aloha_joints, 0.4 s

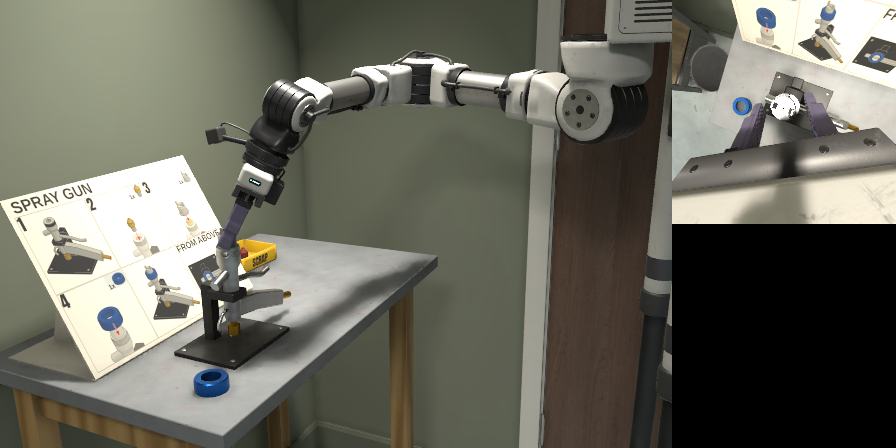R joints 33 95 -91 109 -109 71 57, 779 216 990, 43 19 -88, 39 -92 -1, 52. Torso joints 688. Base. Camera 273 1129 1284, 32 -91 -26, -94 -33 -3
[0.580, 1.656, -1.584, 1.905, -1.903, 1.236, 1.002, 0.47, 0.688, 0.000, 0.000, 0.000]

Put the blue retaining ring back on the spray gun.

[0.593, 1.671, -1.564, 1.923, -1.882, 1.250, 1.003, 0.47, 0.688, 0.000, 0.000, 0.000]
